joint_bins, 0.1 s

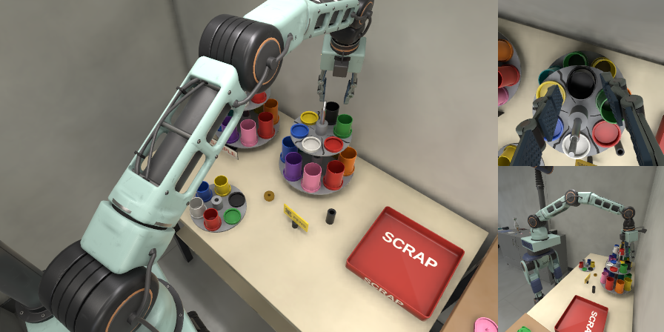R joints -20 59 -5 50 11 60 -28, 708 244 269, 15 14 -98, 66 -75 0, 53. Torso joints 446. Base. Camera 114 -249 905, 33 53 -78, 81 -58 -6

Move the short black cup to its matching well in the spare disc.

128 128 128 129 128 127 128 98 128 128 128 128
